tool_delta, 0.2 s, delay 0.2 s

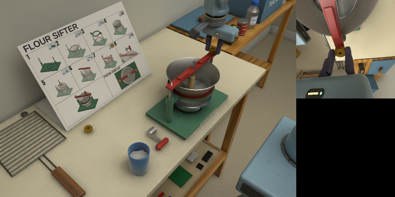R 205 495 785, 0 100 0, -80 0 60, 26. Camera 1509, 0 68 73, 100 0 0

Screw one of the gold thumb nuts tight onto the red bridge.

R497499501500500521474
